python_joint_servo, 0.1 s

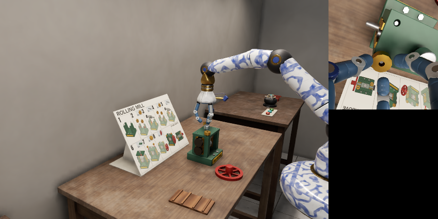R joints 21 46 19 63 -11 75 -87, 625 -100 976, -3 5 -100, 14 99 5, 32, tips 0 -24 146, 21 12 147, -21 12 147. Torso joints 521. Base. Camera 100 1064 1402, 53 -80 -28, -83 -56 1
arm.servo_j([0.363, 0.809, 0.323, 1.095, -0.192, 1.304, -1.511])
arm.gripper.move(0.032)
arm.move_thumb(0.000, -0.024, 0.146)
arm.move_index(0.021, 0.012, 0.147)
arm.move_middle(-0.021, 0.012, 0.147)
torso.move(0.521)
base.move(0.000, 0.000, 0.000)

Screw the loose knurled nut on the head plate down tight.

arm.servo_j([0.419, 0.814, 0.428, 1.114, -0.269, 1.303, -1.975])
arm.move_index(0.021, 0.013, 0.147)
